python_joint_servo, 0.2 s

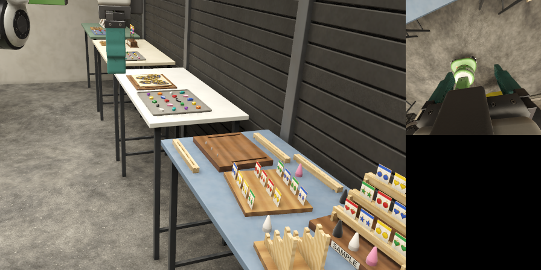R joints 109 110 -64 126 121 -98 24, 584 -295 525, 0 0 -100, 0 -100 0, 94. Torso joints 594. Base. Camera 577 -986 671, 22 90 -38, 97 -22 5
arm.servo_j([1.904, 1.917, -1.122, 2.198, 2.117, -1.703, 0.411])
arm.gripper.move(0.094)
torso.move(0.594)
base.move(0.000, 0.000, 0.000)

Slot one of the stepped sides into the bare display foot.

arm.servo_j([1.902, 1.918, -1.122, 2.196, 2.117, -1.703, 0.411])
base.move(0.009, 0.000, 0.004)
